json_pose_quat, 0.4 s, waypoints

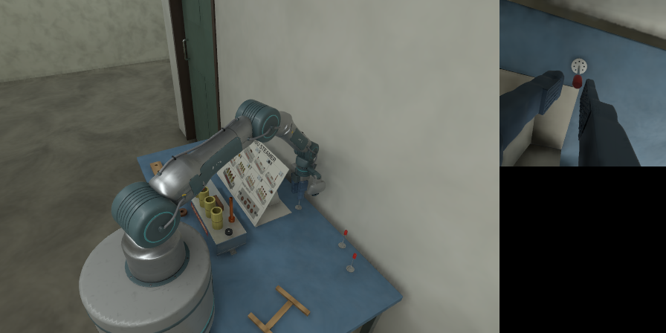R 692 203 88, 0 0 -100, -3 -100 0, 26. Base. Camera -7 -583 1009, 39 70 -60, 88 -48 1
{"arm": {"position": [0.692, 0.203, 0.088], "rotation": [0.001, 1.000, -0.017, 0.001], "gripper": 0.026}, "base": [0.000, 0.000, 0.000]}

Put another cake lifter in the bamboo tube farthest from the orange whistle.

{"arm": {"position": [0.692, 0.208, 0.086]}}
